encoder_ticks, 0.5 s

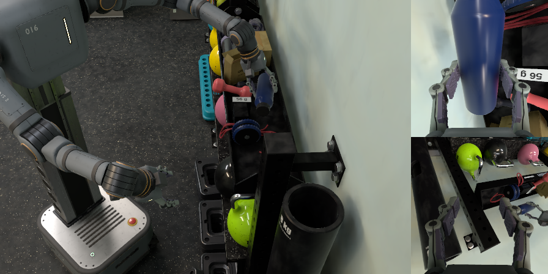R joints 46 -7 64 35 -107 146, 608 -13 1051, -5 62 -78, -76 48 43, 66. L joints -5 71 94 59 -64 -50, 507 545 993, 39 16 -91, -75 -51 -42, 60. Torso joints 807. Camera 1127 -434 1930, -47 51 -72, 73 68 0
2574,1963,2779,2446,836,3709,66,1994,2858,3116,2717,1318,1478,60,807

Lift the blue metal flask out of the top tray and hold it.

2470,1956,2850,2515,826,3932,66,2090,2678,3277,2682,1198,1293,50,807
